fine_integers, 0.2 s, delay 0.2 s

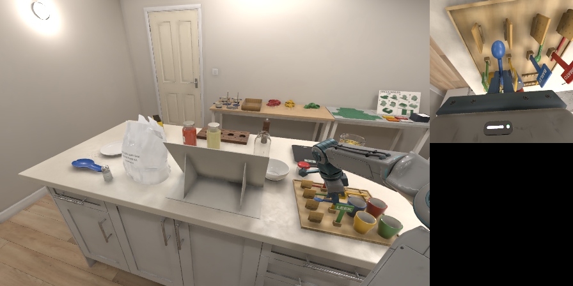R 479 -363 94, -8 -37 -92, 93 -37 7, 7. Base. Head -6 27. Camera 15 141 601, 88 -9 -46, -10 -99 0
47938,-36320,9375,23631,15807,-4065,678,0,0,0,-1037,4759

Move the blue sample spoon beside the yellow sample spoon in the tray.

45925,-43777,13234,23544,15923,-4036,33,0,-1,-1,-1039,4759
